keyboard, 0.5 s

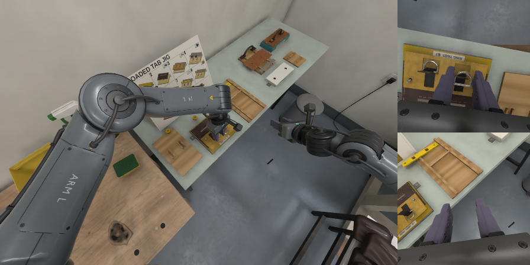R 341 562 301, -10 71 70, 99 0 14, 40. L 95 645 274, 13 98 -15, -72 -1 -69, 32. Base. Camera 1551, 0 91 41, 100 0 0

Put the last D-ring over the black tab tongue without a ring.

L> f8 x9
